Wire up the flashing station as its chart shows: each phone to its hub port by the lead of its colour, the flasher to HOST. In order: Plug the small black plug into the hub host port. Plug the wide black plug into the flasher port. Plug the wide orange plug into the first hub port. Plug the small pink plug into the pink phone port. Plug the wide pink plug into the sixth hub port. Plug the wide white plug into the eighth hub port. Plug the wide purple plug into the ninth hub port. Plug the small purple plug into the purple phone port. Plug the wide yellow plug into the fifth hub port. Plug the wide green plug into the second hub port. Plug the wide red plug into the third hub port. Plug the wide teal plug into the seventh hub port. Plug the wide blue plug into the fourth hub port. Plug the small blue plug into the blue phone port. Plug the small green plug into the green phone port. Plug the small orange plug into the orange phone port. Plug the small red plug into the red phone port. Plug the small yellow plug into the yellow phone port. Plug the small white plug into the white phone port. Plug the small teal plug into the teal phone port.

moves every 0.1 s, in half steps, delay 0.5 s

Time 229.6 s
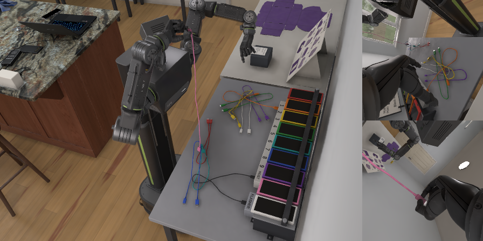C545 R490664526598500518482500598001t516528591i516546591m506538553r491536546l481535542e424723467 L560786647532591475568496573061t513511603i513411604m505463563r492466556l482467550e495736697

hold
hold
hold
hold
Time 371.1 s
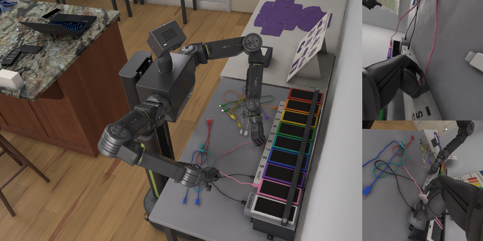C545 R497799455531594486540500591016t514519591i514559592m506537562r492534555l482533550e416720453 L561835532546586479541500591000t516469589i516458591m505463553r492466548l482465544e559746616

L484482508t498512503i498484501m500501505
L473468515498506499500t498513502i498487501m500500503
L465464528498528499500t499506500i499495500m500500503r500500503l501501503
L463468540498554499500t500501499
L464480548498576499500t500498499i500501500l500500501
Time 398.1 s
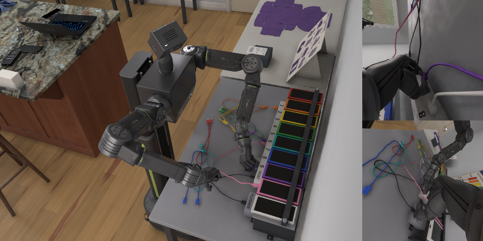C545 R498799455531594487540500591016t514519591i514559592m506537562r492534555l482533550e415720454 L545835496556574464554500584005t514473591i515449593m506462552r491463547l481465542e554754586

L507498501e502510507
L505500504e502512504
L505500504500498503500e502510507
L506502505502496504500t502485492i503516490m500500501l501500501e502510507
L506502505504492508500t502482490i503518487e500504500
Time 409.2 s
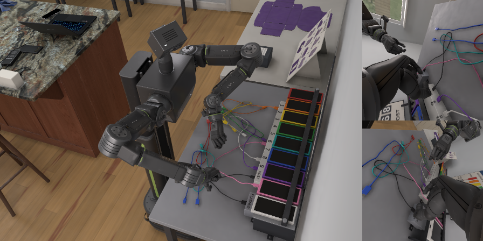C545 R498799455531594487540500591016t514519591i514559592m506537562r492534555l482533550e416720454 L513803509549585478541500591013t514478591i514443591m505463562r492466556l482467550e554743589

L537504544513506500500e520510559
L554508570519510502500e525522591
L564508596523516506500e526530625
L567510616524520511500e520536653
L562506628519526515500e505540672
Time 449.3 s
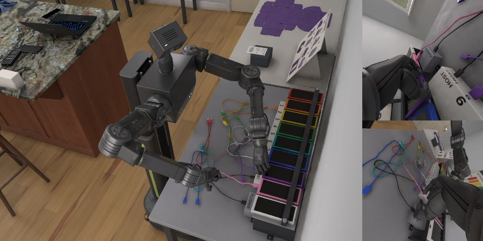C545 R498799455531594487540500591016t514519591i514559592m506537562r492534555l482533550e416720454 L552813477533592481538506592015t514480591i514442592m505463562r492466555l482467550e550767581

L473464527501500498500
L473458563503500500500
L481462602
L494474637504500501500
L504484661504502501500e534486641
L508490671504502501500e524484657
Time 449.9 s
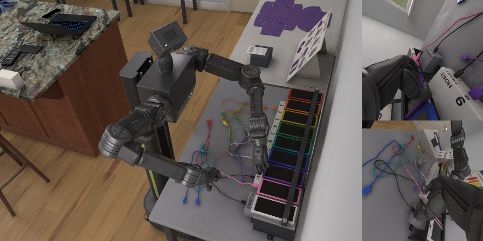C545 R498799455531594487540500591016t514519591i514559592m506537562r492534555l482533550e416720454 L551812478533592481538505592016t514481591i514441592m505463562r492466555l482467550e551766582

L510492675504502501500
L510492675506500502500
L510490675507500501500
L510490675
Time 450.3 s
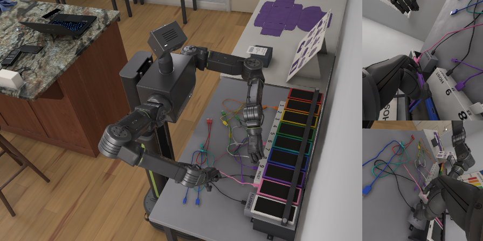C545 R498799455531594487540500591016t514519591i514559592m506537562r492534555l482533550e416720453 L548806494533593482538504592016t514481591i514441592m505463562r492466555l482467550e557764600

L511490677506502502500
L511490677
L511490677
L510492675503502502500
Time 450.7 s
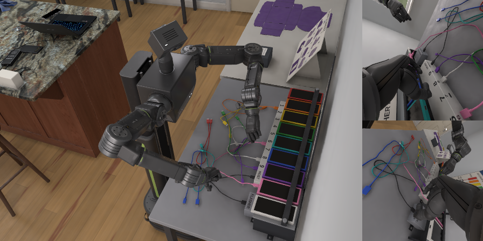C545 R498799455531594487540500591016t514519591i514559592m506537562r492534555l482533550e415720453 L550805523534593483539503592016t514481591i514441592m505463562r492466555l482467550e558761628

L511496674
L510504668
L510510655503500502500
L507512627
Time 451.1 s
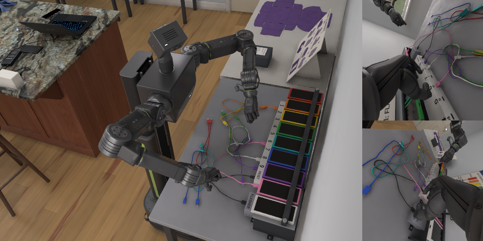C545 R498799455531594487540500591016t514519591i514559592m506537562r492534555l482533550e415720453 L552803552533593485539501592016t514481591i514441592m505463562r492466555l482467550e546759656

L505510591
L504508554
hold
hold
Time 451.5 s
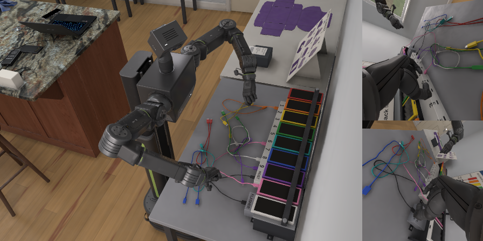C545 R498799455531594487540500591016t514519591i514559592m506537562r492534555l482533550e416720453 L554803580533593485540501592016t514481591i514441592m505463562r492466555l482467550e525756678

hold
hold
hold
R502498501500500497500
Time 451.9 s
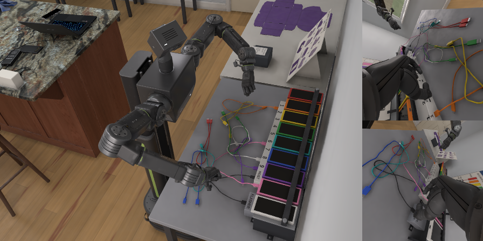C545 R498799455531594486540500591016t514519591i514559592m506537562r492534555l482533550e416720453 L555804594532594486540500592016t514481591i514441592m505463562r492466555l482467550e515754684

R513492503501504488500
R532482502504508475500e488516496
R554468499506516457500e481524495
R573452491506524444500e476538491
R586442478505536432500e469558488
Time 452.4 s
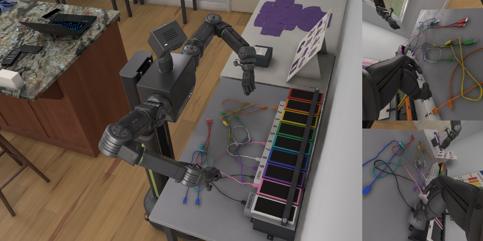C545 R498799455531594486540500591016t514519591i514559592m506537562r492534555l482533550e416720453 L555805595532594486540500592016t514481591i514441592m505463562r492466555l482467550e515754684

R590436464502548430500e471572485
R582442450500558439500e475580483
R569460445499564456500e482590481
R553488452500562477500e496594479
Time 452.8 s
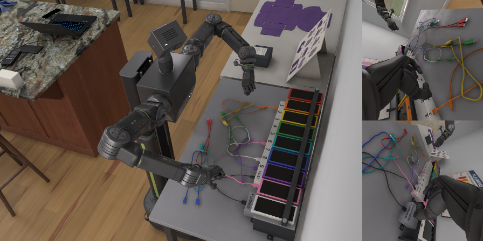C545 R506795455548586486546488588016t514519591i514559592m506537562r492534555l482533550e413723452 L555805595532594486540500592016t514481591i514441592m505463562r492466555l482467550e515754684

R537520476502552501500e507596478
R523548513505534527500e523592477
R513566558507508549500e539586477
R499570601509480560500
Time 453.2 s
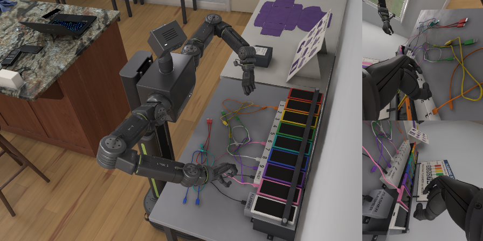C545 R521785447569566469562469572016t514519591i514559592m506537562r492534555l482533550e409735450 L555805595532594486540500592016t514481591i514441592m505463562r492466555l482467550e515754684

R487562633509456563500
R473546647508438557500e558548482
R465528645507430549500e557538486
R460512629508430539500e554524489
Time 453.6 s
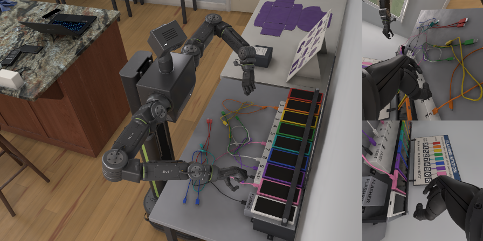C545 R526791446554571455580473554016t514519591i514559592m506537562r492534555l482533550e412750446 L555805595532594486540500592016t514481591i514441592m505463562r492466555l482467550e515754684

R462504603508438529500e543514491
R470498573508454519500
R481496541504472511500
R491498518
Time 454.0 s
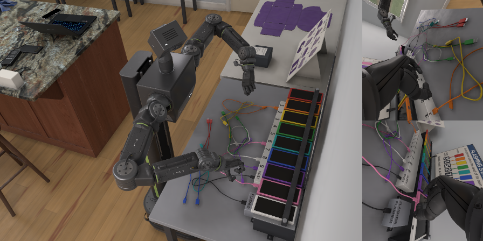C545 R523800468538588472566496575016t514519591i514559592m506537562r492534555l482533550e421759444 L555805595532594486540500592016t514481591i514441592m505463562r492466555l482467550e515754684

hold
hold
hold
hold
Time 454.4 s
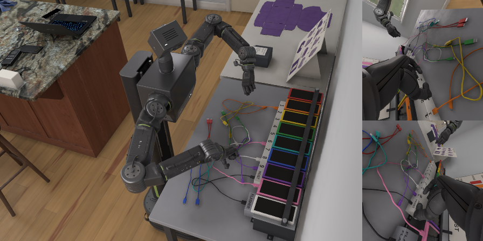C545 R517801483532594485542500591016t514519591i514559592m506537562r492534555l482533550e426761442 L555805595532594486540500592016t514481591i514441592m505463562r492466555l482467550e515754684

hold
R497500498
hold
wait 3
R504502501503514502500t500502499i500498499
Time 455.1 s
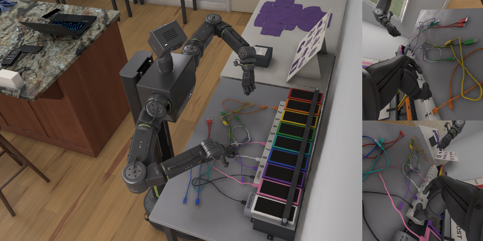C545 R517801483531594486540500592016t514519591i514559592m506537562r492534555l482533550e427761442 L555805595532594486540500592016t514481591i514441592m505463562r492466555l482467550e515754684

R512504501503532505500t500507498i501493498m500500499r500500499l500500499
R523510503507558511500t500502499i500498499m499500500r500499500l501500500
R532514502510578513500t501507498i501494498m500500499r500500499l500500499
R539516502514592514500t500498501i499502501m500500501r500500501l500500501
R540520501517598511500t500498501
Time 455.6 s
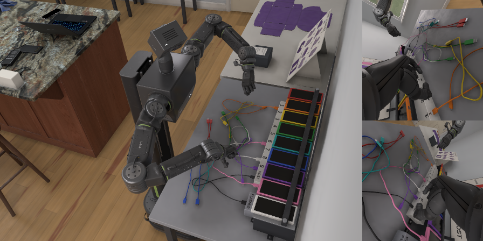C545 R517801483531594486541500591016t514519591i514559592m506537562r492534555l482533550e427761442 L555805595532594486540500592016t514481591i514441592m505463562r492466555l482467550e515754684

R540526501518602509500
R538534500521602506500
R534550499520596503500
R528566497520586500500
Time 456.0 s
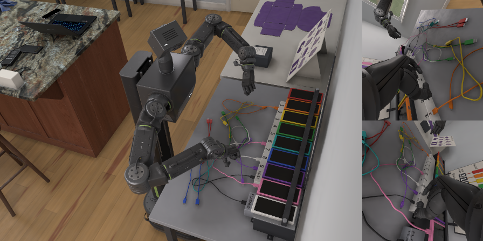C545 R521803483519596482568501573008t515525589i515553590m505537562r492534555l482533549e432764442 L555805595532594486540500592016t514481591i514441592m505463562r492466555l482467550e515754684

R519580495516566500500
R512586494514550498500
R505580494511536499500
R502568494508526499500
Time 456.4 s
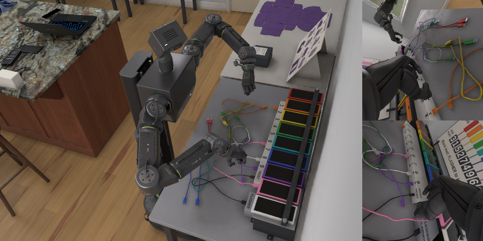C545 R527808483503599486597500525012t514522590i514556591m505537563r492534556l482533550e441771443 L555805595532594486540500592016t514481591i514441592m505463562r492466555l482467550e515754684

R501544496
hold
hold
R497502500
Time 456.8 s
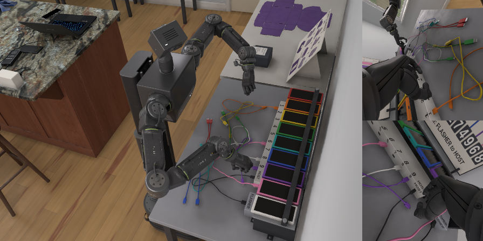C545 R531821482499600496599500487012t514522590i514556591m505537563r492534556l482533550e444779445 L555805595532594486540500592016t514481591i514441592m505463562r492466555l482467550e515754684

hold
hold
hold
R498512499
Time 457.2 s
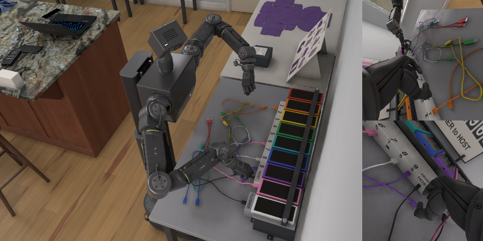C545 R531828482499600499598500479012t514522590i514556591m505537563r492534556l482533550e445782446 L555805595532594486540500592016t514481591i514441592m505463562r492466555l482467550e515754684

R498526499
R498538499
R498542499
R498540499501502498500e501510506
R497532500
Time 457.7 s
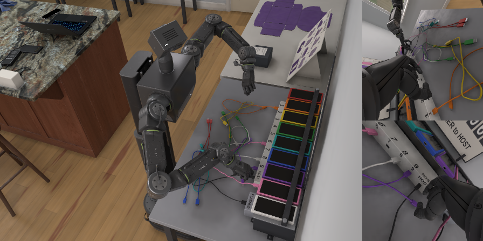C545 R531829482499600498598500479012t514522590i514556591m505537563r492534556l482533550e444782446 L555805595532594486540500592016t514481591i514441592m505463562r492466555l482467550e515754684

R497524500
R497518500
hold
hold
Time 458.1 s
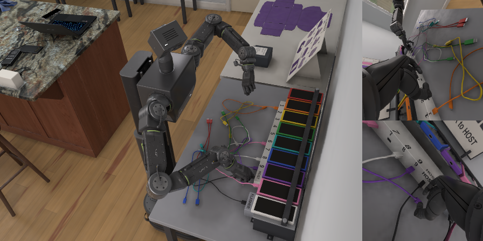C545 R531835482499600499598500478012t514522590i514556591m505537563r492534556l482533550e444784447 L555805595532594486540500592016t514481591i514441592m505463562r492466555l482467550e515754684

R499500502
hold
hold
Rt500505500i500496500
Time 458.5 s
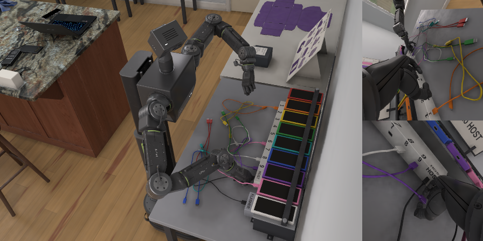C545 R531839482500600499598500478012t514522590i514556591m505537563r492534556l482533550e444785448 L555805595532594486540500592016t514481591i514441592m505463562r492466555l482467550e515754684

hold
Ri500495500
Ri500495500
Rt500501500i500495500
Rt500501500i500495500
Rt501503498i501496498m500500499r500500499l500500499
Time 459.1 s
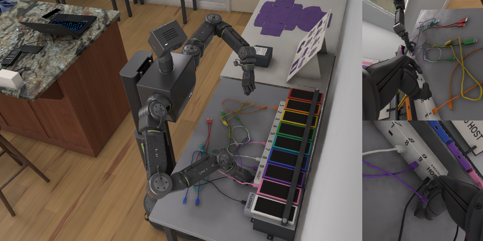C545 R531839482500600499598500478009t514524590i515555591m505537563r492534556l482533550e444785448 L555805595532594486540500592016t514481591i514441592m505463562r492466555l482467550e515754684

Rt502513492i503488491m500500497r500500498l500500498
Rt503522486i505481484r500500497l501500498
Rt503523485i505480484m500500497l501500498
Rt503523486i505479485m500500497r500500498l501501498
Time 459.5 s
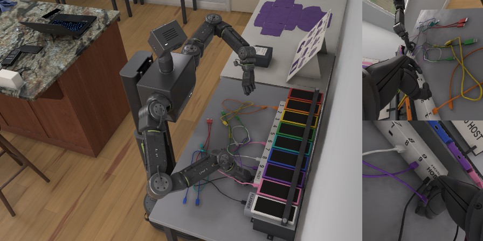C545 R531839482500600499598500478004t514526591i515550592m505537563r492534556l482533550e444785448 L555805595532594486540500592016t514481591i514441592m505463562r492466555l482467550e515754684

Rr500500498
Rm500500497r500500498l500500498
Ri505479483r500500498l500500498
hold
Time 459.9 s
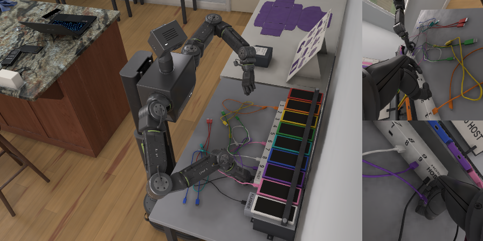C545 R531839482500600499598500478000t515529588i516548590m506537560r492534553l482533549e444785448 L555805595532594486540500592016t514481591i514441592m505463562r492466555l482467550e515754684

Rt505522485m500500498r500500498l500500498
Rt502512494i502488493m500500499r500500499l500500499
Rt499500500i500499500m500500501r500500501l500500501
Rt500499500i499500500
